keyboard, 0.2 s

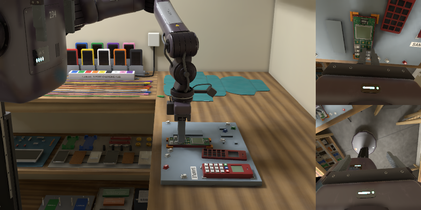R -221 129 889, 0 100 0, -29 0 -96, 110. L 72 485 1132, 0 100 0, -2 0 -100, 12. Base. Camera 530, 0 32 95, 100 0 0

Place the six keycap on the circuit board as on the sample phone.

L> f1 x3
